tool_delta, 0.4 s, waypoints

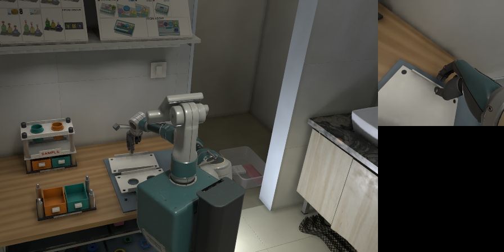R -214 1031 1643, 2 100 -8, -31 8 95, 20, tips 15 30 125, 24 64 125, 6 64 125, -10 40 66, -22 39 60. Base. Camera 1092, 4 47 88, 100 -7 0

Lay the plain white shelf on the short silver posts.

R501502526501500500501t500500500i500500500m500501499r499500500l500500500 B500500500
